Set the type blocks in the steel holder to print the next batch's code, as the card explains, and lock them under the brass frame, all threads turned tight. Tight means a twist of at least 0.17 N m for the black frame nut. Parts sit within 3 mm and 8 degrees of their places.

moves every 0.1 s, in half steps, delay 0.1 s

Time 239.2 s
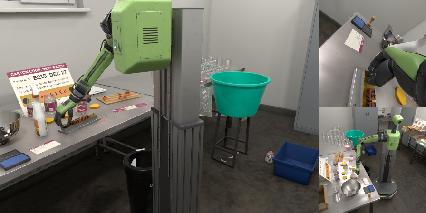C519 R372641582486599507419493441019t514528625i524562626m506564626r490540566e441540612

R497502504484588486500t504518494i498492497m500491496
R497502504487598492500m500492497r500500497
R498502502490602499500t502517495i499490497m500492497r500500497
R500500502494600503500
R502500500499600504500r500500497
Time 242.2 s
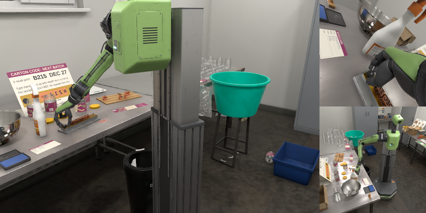C519 R372642582497600503401498486025t515526625i524567625m506566625r490540563e442543611

R506500499516414516500t500501499r500500502
R506502501515430520500t499501499
R502502502508460515500
R500502502503486506500
hold
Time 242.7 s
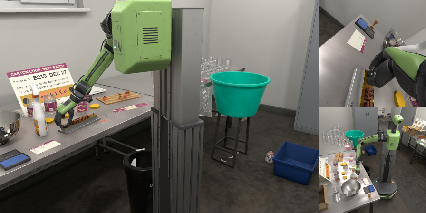C519 R372641582480598508428491431023t516528624i523567626m506566625r490540566e441540612

Rt499499501
Rt499502501i500495500m500497501
R498502502500506498500t499503501m500496501
R498504502498512496500t500499500i500494500m500495500
R496504502493528491500t500503499i500498499m500498499
R497504504488548485500t501510497i499496498m500496497r500500499
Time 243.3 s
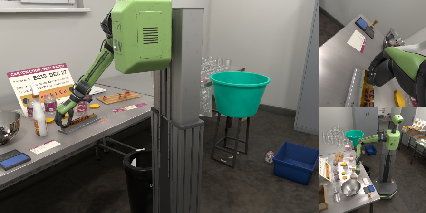C519 R372641582482598508426492433020t515528625i524563626m507564626r490540566e441540612

R495504505486570484500t503517495i499494497m499493496r500500497
R496502502484588486500t504518495i499492498m499492497
R496502502487598492500i499492498r500500497
R498500502490598499500r500500497
R500500502494598503500t502516495
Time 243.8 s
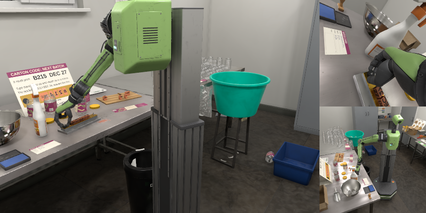C519 R372642582497600502400497493016t515531624i524563625m506563624r490540562e442543611

R500500500499598504500i498491497r500500497
R498500500502600504500
R498500500502598502500r500501497
R498498502501596504500
R500498502499598508500
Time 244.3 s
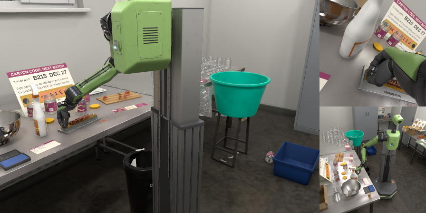C519 R372642582496600503434495575016t515531624i524562625m506562625r490540558e448564599

R502498504498598514500r500501499
R502498502501592520500
R504498501501578522500
R504498501503560522500t503514496i499493498m500495498r500501499
R502496502502534514500i498492498
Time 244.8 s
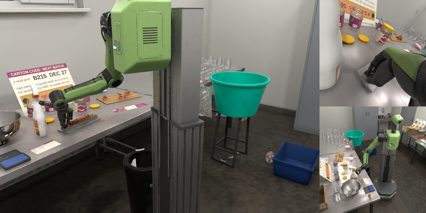C519 R372642582486599508513494599016t515531624i524562625m506562625r490542556e440577583

Rt502512497i499493498m501496499
R500498502t502514496
Rt503517495i499492497m500495498
R500498502500498500500t502513496i499494498m500496498
R498498502499488496500t501505499i499498500m500499500
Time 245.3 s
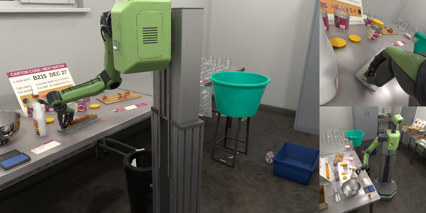C519 R372642582481598511529494596017t515530624i524562625m506562625r490543556e439579581

R498498502499474490500t500499500i500501500m500501500
R499496504499444480500t500498500i500503500m500503500
R497496504501416474500t500498500i500503500m500503500
R496498502501402478500
R498500500502398484500
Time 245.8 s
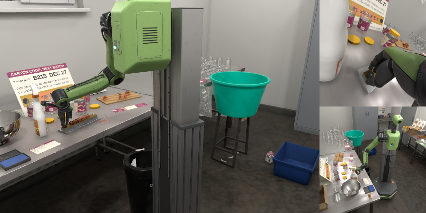C519 R372641582492600506481493598024t515526625i524565625m506565625r490543556e442575587

R502502498503396490500
R502502498501396494500t499501499
R502502498498396496500
R500500498498396496500i500501500r500499503
R500500498499396494500
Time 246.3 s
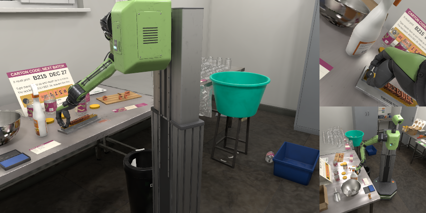C519 R372641582496600502409496542024t515526624i524566626m506565625r490543556e447556605

R502500498503396496500m500501501r500499505
R502502498510396503500r500499505
R504502498515400510500m500501500r500499505
R506502499516414516500r500499505
R506502499515430520500t500500501
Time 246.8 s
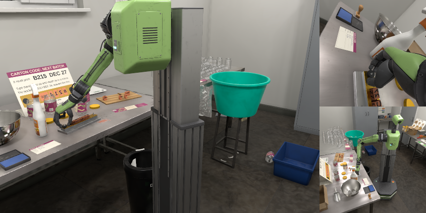C519 R372642582490599507412495452024t515527624i524566626m506566625r490541563e441540612

R504502499508460513500
R500502502503486506500
hold
hold
R501504504500506498500t499504500i500495500m500496500
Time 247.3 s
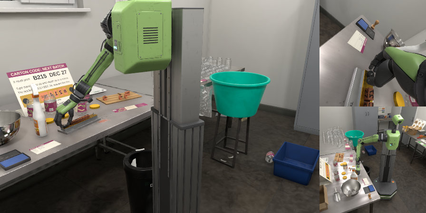C519 R372641582480598508428491431024t516528624i524566626m506567625r490540566e441540612

R499504504498512496500t499505500i500494500
R496504502493528491500i500494500m500495500
R496504502488548487500t500502499i499497499m500499499
R494506503484570484500t502509497i499495498m500496498r500500499
R497504504484588486500t504516495i498493497m500494497r500500497
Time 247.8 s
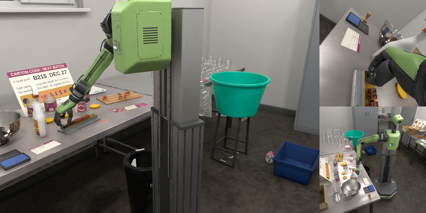C519 R372642582490599506413494451018t513530624i524562626m506564625r490540566e441540612

R497502504487598492500t505518494i498492497m499493497
R498502502490600499500t504517495r500500497
R500500502494600503500t502517495i498491497m500494498r500500497
R500500500499600504500m500495499
R500500500501600504500r500500497
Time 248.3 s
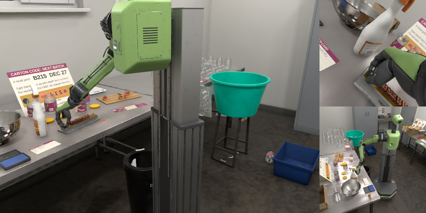C519 R372642582496600501408496538016t516531624i524563625m506562624r490540561e446549609

R498498500501598504500
R498498502501598504500t501516495r500501497
R500498502499598508500
R500498502498596514500
R502498502501592520500r500501499
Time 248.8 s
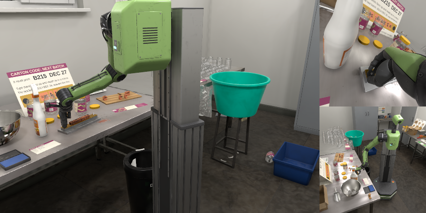C519 R372642582493600504474494596016t515531624i524563625m506563625r490541557e445572591

R504498501501578522500
R504498501503560522500t502514496i499492498m500496498r500501499
R502496502502534514500t502512497i499493498m500497499r500501499
hold
Rt502515496i499493498m500496499
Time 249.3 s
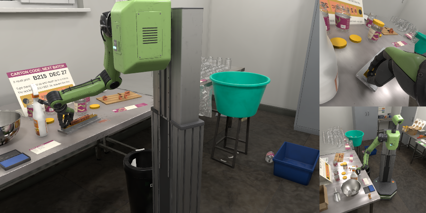C519 R372642582481598511528494596017t514530624i524562625m506563624r490543556e439578581

R500498502500500500500t503517495i499492498
Rt503518494m500495498
Rt502514496i499495498m500496499
Rt501505499i499498499m500499500
Rt500499500i500501500m500501500
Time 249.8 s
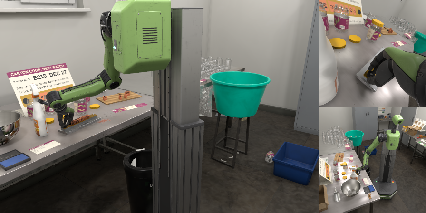C519 R372641582481597512529494595017t514530624i524561625m506562625r490543556e439579581

Rt500498500i500503500m500502500
R500500500t500497500i500504500m500504500
Rt500497500i500505500m500506500
Rt501497500i500505500m500508501r500498504
Rm501509501r500497506
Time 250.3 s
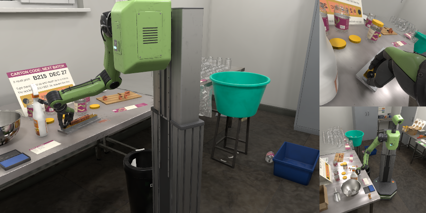C519 R372641582481597512529494596025t514525625i524566625m506564624r490543556e439578581

Rt501500500m501510502r500498508
Rm501510502
R502502502m500509502r500500504
R502492502502500500500
R500484502502496498500m500506502
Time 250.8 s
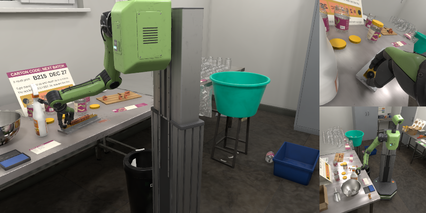C519 R372641582481597512529494596030t515525625i524569625m507571625r490540565e439578581

R498488500501478490500
R498494500500454482500m500497500
R498498502499424476500m500494499
R496500501501402476500m500494499
R498500500504390481500
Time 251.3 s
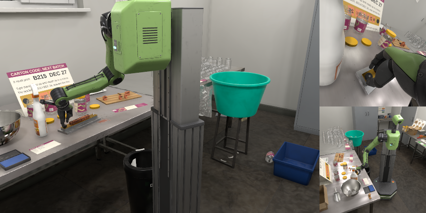C519 R372639582491599507486491599030t515525625i524569625m507571626r490540566e442575587

R500502500503386490500
R502502500499384494500
R500502498497384494500
R500502498497384490500
R500502498500386488500
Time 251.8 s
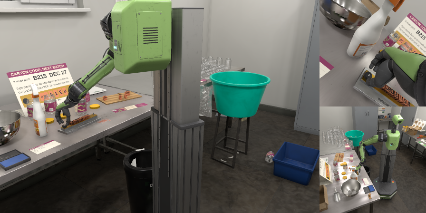C519 R372639582496600503406496535029t515525625i524569625m507569625r490540566e446551608

R499500496509386493500
R499498496516390502500
R504498498519402510500
R506498499518420514500
R504506501510454515500
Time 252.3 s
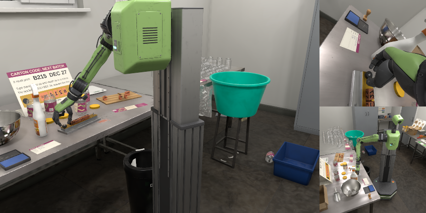C519 R372639582490599511419499442029t515525625i524569625m507569625r490540566e436535613

R500514502498484512500
R500516502493498509500
R502512502495500505500
hold
hold
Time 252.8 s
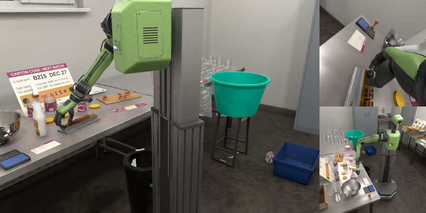C519 R372641582481598509428492431029t514525624i524569625m507569625r490540566e441540612

hold
R498504502498504500500t501505500i500495500m500495500
R498504502496512497500
R496504501493528491500i500495500m500495500
R494504501488544487500t502506500i499500500m500499500
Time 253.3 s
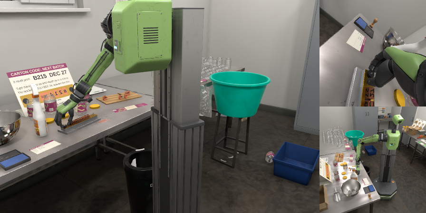C519 R372641582483598508424492436023t513528625i524565625m507566626r490540566e441540612

R494504501486560486500
R498504502486570488500t503505500i500501500
R498504500489572491500t503505499i500497499m500497499
R498502498489574495500t505514496i499492498m499492497r500500498
R499502496492576499500t507523491i498487496m499488495r500500497
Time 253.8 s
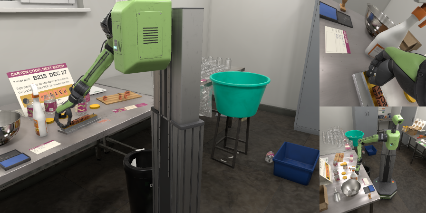C519 R372642583497600503401497488018t511531624i524566625m507564625r490540566e441541611

R499500496496576502500t507526490i498486496m499489495
R499500496499574504500i498485495m500490496r500500497
R497498494499574504500m500492497r500500497
R497498494501574504500t509524491
R495498495500568502500i497485495r500500497
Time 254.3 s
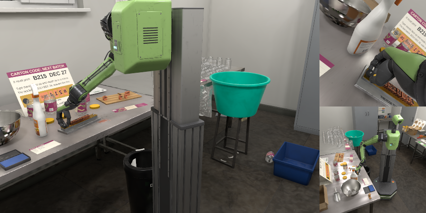C519 R372642583496600502415496553012t509535623i524564625m506560624r490540561e447554606

R496498497500542502500
Rt511523491r500501497
hold
R496498499500502500500
Rt513523491r500501499
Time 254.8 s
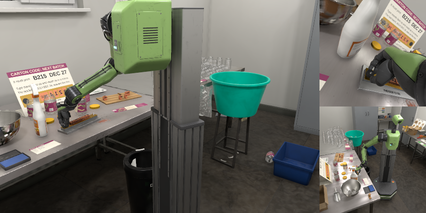C519 R372642582496600503431495572012t508535623i524564625m506560624r490541557e448563600

hold
Rt510518494i498489496m500494497
Rt503506498i499496499m500498499
Rt499499500i500501500m500501500r500499501
Rt499498500i500502500m500502500
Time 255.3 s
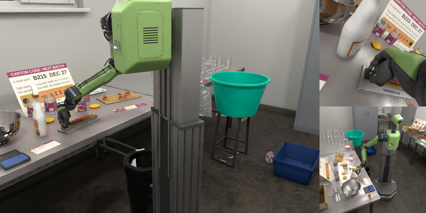C519 R372642582496600504431495572014t508534623i524564625m506561624r490542556e448563600

Rt500498500i500503500m500503500
Rt501497500i500504500m500504500
Rt505493500i500504500m500507500r500499504
Rt508492501i500501500m500507501r500499506
Rt507495501m500504501r500499506
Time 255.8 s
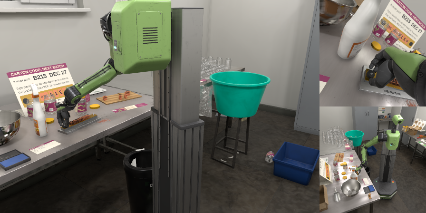C519 R372642582496600503431495572026t510527623i524569625m506567624r490540559e448563599

Rt503499501m500501501r500500505
R500498500i499500500
R500488500500500502500t500501500
R500478500502496502500
R500484500502476500500
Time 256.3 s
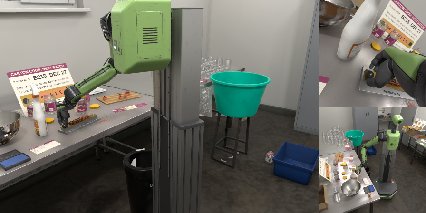C519 R372640582495600504431494572029t515525624i523569625m506570625r490540566e448563600

R500494500500454498500
R500500502498428496500
R500502500497410492500
R500502500501402490500
R500500498505400491500
